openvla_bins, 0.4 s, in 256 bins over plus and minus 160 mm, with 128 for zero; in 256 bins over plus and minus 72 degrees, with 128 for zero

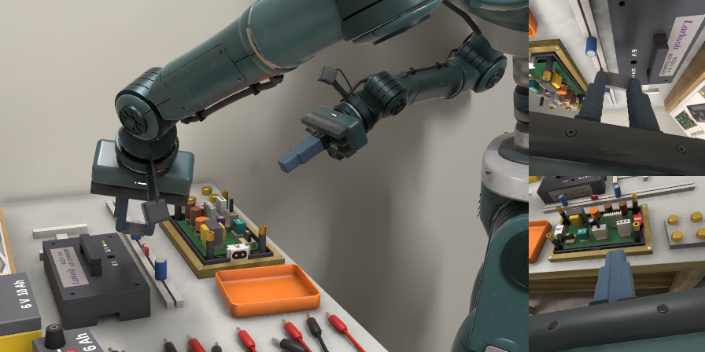R 38 -20 1233, -78 55 -28, -49 -28 82, 0. L -160 58 964, -21 64 74, -98 -14 -15, 25. Base. Camera 451, 3 -95 -30

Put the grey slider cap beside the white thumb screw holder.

128 128 128 128 128 128 0 126 115 176 105 139 142 43 128 128 128
